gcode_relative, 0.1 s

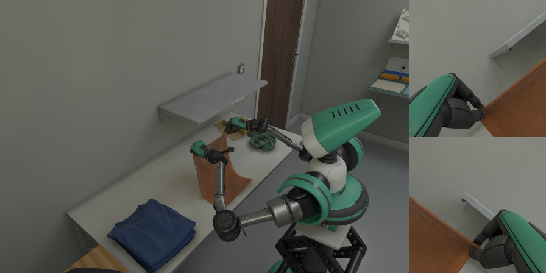R 644 -140 298, 63 11 -77, 75 15 64, 0, tips 15 38 125, 17 51 125, 7 45 63, -10 43 56, -22 42 51. L 644 132 296, 63 -14 -77, -75 16 -64, 0, tips 14 -40 125, 16 -53 126, 6 -45 63, -10 -43 56, -22 -41 51. Base. Camera -196 1052 1170, 55 -65 -53, -77 -64 -2

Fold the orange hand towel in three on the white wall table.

T1 G91 G1 X8.9 Y0.0 Z-9.1 A0.0 B-0.3 C0.1 S0.0
T2 G91 G1 X9.0 Y-0.3 Z-9.0 A-0.1 B-0.6 C0.2 S0.1
